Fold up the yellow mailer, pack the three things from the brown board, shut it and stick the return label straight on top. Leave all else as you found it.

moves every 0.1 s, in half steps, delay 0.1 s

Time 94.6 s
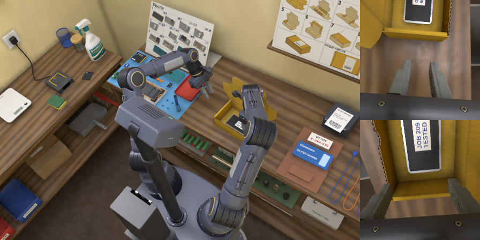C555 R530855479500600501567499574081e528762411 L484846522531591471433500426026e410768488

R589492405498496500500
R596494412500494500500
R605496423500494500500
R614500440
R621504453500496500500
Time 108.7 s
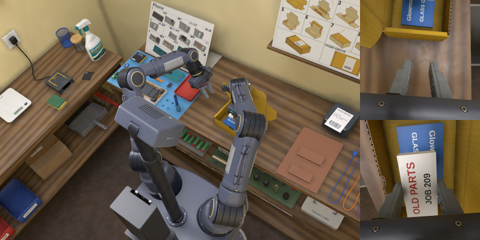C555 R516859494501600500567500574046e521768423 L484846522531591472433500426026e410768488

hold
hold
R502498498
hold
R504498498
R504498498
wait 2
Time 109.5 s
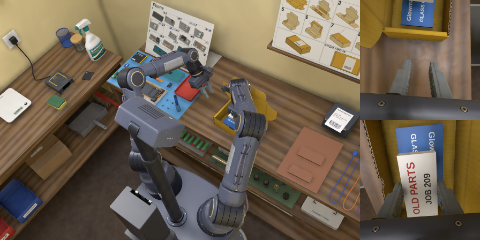C555 R517859494501600500567500574046e521768423 L484846522531591472433500426026e410768488

hold
R502522500
R504546502
R504562502
R502556502
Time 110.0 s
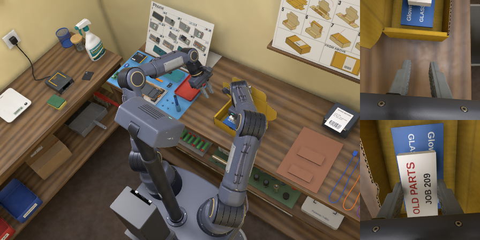C555 R517865495500600500567500574046e522770424 L484846522531591472433500426026e410768488

R502540500
R502524498500500500510
R502510498
hold
hold
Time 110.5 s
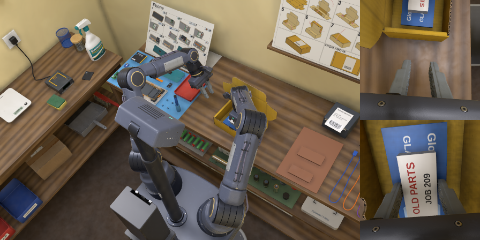C555 R518873495501600500567500574056e522774428 L484846522531591472433500426026e410768488

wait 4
R498500496
hold
hold
hold
R500470496 L506490499500500500508
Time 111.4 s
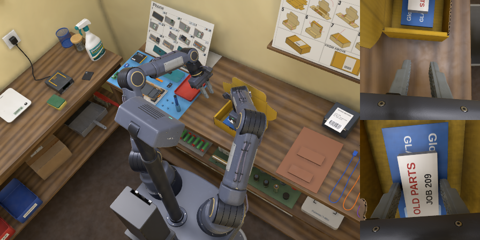C555 R518873495501600500567500574056e522774428 L484846522531591471433500426026e410768488

R499440492 L510480501500500498500
R508412481 L514470502498500498500
R520402463 L519466506
R543400440502500502500 L525462509
R563406424502500504478 L528462515498500498500
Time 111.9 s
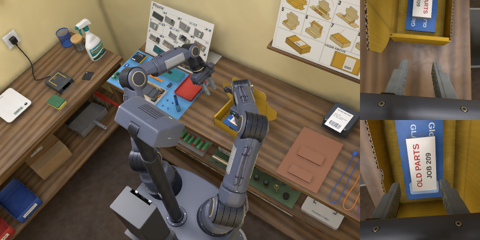C555 R520855490500600500567500574056e523766420 L487841524532590470433499426034e412768489

R575410422505500507500 L529468521
R582404432505500509500 L530476529
R586404459505500509500 L528486531
R585408490505500507500 L526492531498500498500
R579434521505500507500 L521496528
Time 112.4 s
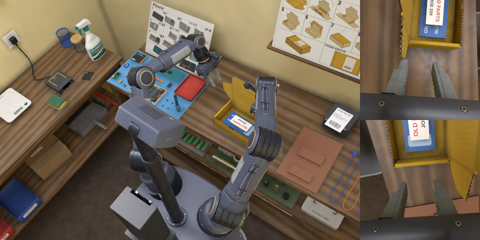C555 R540831475494600505567500574034e530757397 L494834530533589469433499426034e419772493

R567468540505500509500 L517498522498498498500
R554490546505500509500 L512498517
R539500538507500507500 L507498511498500498500
R519502520 L502498504
hold
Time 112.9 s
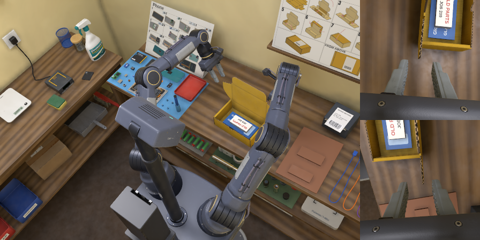C555 R555825484487599510567501574034e537764404 L498834536534588467433498426034e425778497

hold
R500498498500500500500
hold
hold
R498500498
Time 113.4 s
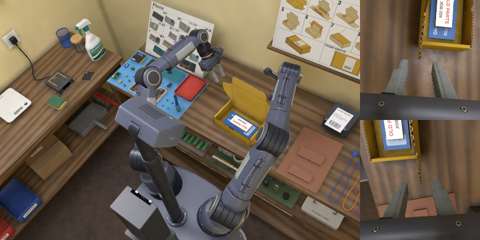C555 R555825485487599510567501574034e537764404 L498834536534588467433498426034e425778497

hold
L500498498
R496500498 L500496498
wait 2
R500498498
hold
R498506500 L502506496
R496520502 L505518491
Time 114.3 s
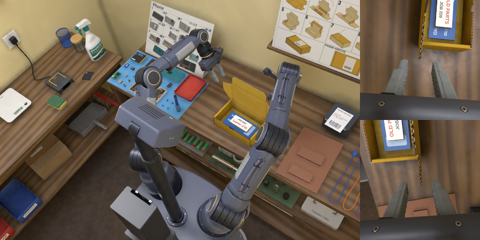C555 R554826485487599510567501574034e536764404 L498834536534588467433498426034e425778497

R493538505 L511532489
R493548509 L514542486
R493546507 L514540486
R495534505 L511530489
R494520501 L505516493
